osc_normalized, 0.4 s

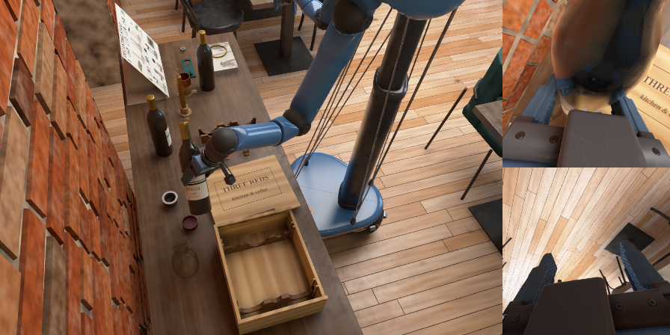R 399 -543 161, -7 -18 -98, 95 -31 -1, 91. L 461 616 246, 47 1 -88, -55 -78 -31, 73. Base. Camera 102 1297 1264, 15 -59 -79, -97 -25 0

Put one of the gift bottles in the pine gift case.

[0.000, 0.000, 0.000, 0.000, 0.000, 0.000, -0.94, -0.422, 0.370, 0.021, 0.372, 0.226, 0.020, -0.34, 0.000, 0.000, 0.000]
